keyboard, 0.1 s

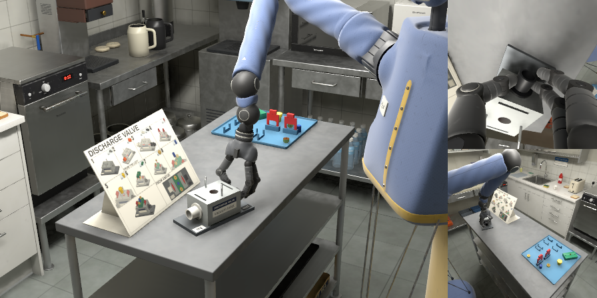R 17 966 1839, -18 97 -16, 89 9 -45, 30, tips 0 -20 172, 15 36 178, -15 27 183. Base. Camera 1025, -1 40 91, 100 2 0

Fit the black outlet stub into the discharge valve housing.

> x15 thumb 0 -16 9 middle 0 12 5
